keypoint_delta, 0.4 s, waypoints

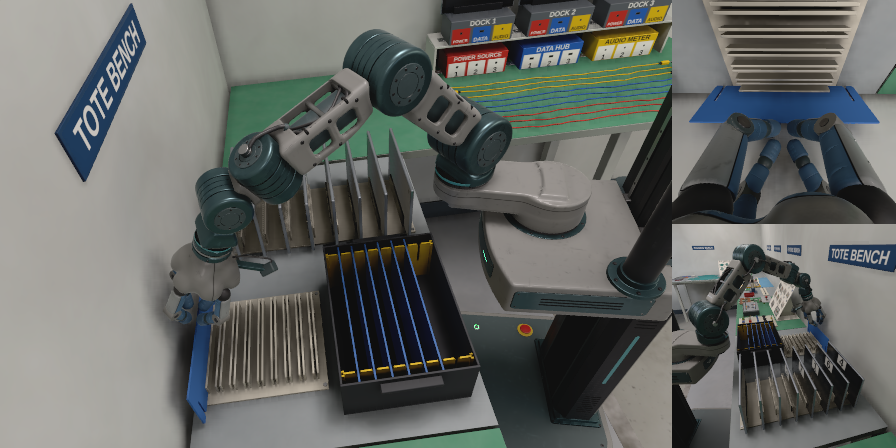R -289 653 462, -41 91 -4, -56 -29 -78, 19, tips 0 -19 157, 19 0 157, 0 19 157, -19 0 157. Base. Camera 795, -5 70 71, 100 7 0

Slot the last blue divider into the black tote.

R495535498496498497501500503t500500500i499500500m500500500r500500500 B500500500
